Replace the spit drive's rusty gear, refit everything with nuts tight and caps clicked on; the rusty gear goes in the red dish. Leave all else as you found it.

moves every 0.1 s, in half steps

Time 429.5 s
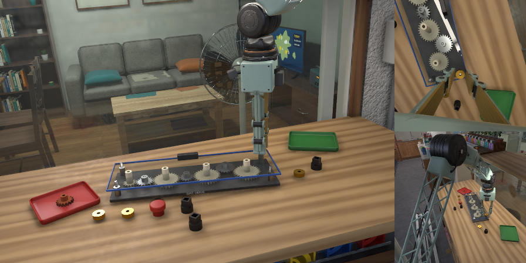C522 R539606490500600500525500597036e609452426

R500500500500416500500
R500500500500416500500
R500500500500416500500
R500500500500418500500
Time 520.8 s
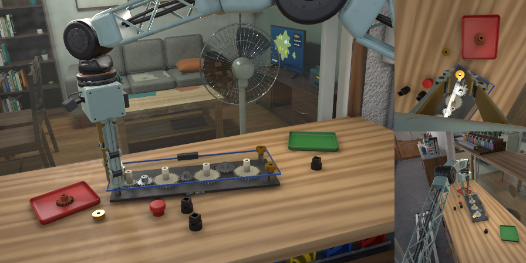C522 R440606457500600500450500587036e549502415

R500500500502416501500
R500502500502416501500
R501500498500416500500
R500500500500418500500
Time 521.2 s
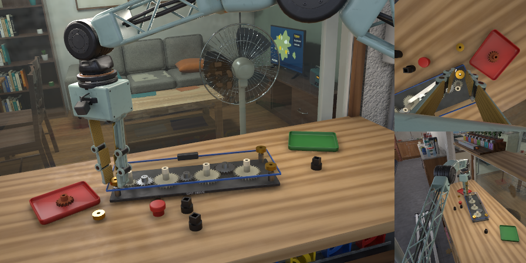C522 R440606457500600500409500541036e549502414

R500498500500418500500
R500498500500416500500
R500500500500416500500
R500502500500416500500
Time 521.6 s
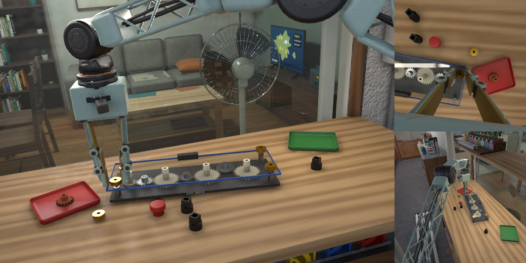C522 R440606457500600500402500481036e549502414

R500500500500416500500
R500500500500434500500
R500500500500468500500
hold
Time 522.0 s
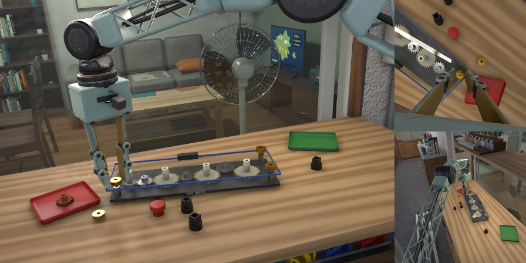C522 R440606457500600500420500439036e549502414

hold
R500500500500502500463
hold
R500500500500500500500
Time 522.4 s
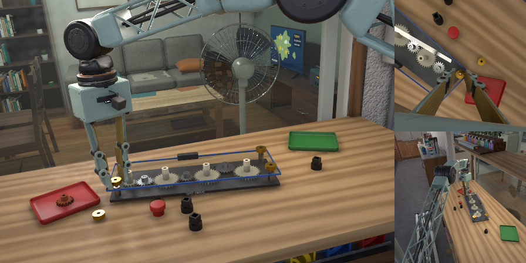C522 R440606457500600500420500440029e549502414

hold
hold
hold
hold
hold
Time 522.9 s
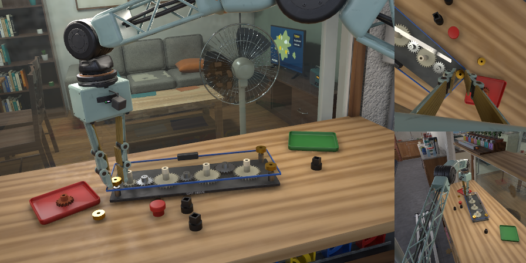C522 R440606457500600500420500440028e549502414

R500500500500534500500
R500500500500568500500
R500500500500584500500
R500500500500584500500
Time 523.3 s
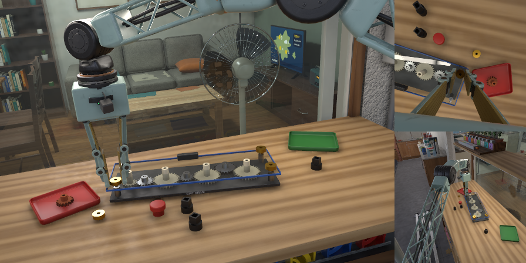C522 R440606457500600500401500483028e549502414

R500500500500584500500
R500500500500584500500
R498500499500582500500
R498500499500582500500
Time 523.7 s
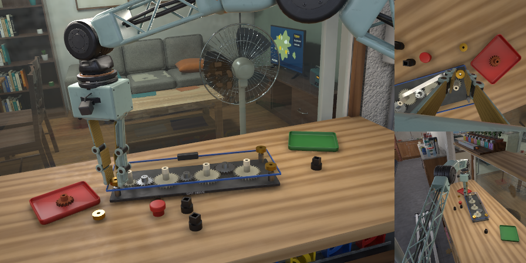C522 R441606457500600500410500543028e549502414

R498500499500584500500
R498500499500584500500
R498500499500584500500
R497500501500584500500
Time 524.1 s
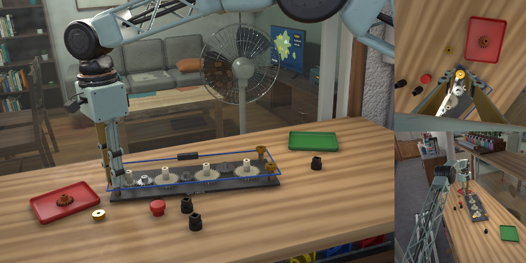C522 R441606457500600500452500588028e549502414

R497500501500584500500
R497500501500584500500
R497500501499584502500
R497500501499584502500
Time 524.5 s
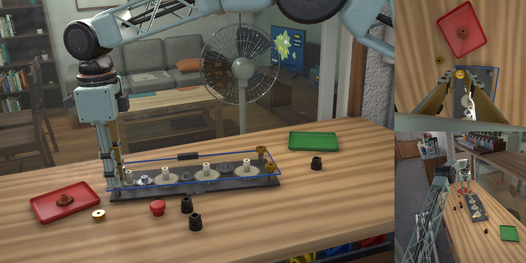C522 R441606457500600500512500599028e549502414

R497500501500582500500
R497500501500582500500
R499500502502584501500
R500500500502584501500
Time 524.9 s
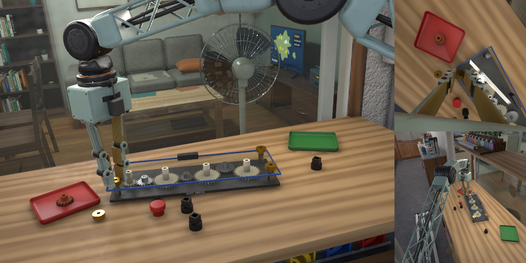C522 R440606457500600500567500574026e548502414

R500500500500584500500
R500500500500584500500
R500500500500582500500
R500500500500584500500
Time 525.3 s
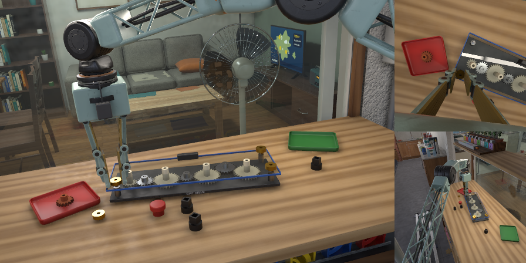C522 R440606457500600500597500523026e549502414

R500500500500586500500
R500500500500582500500
R500500500500470500500
hold
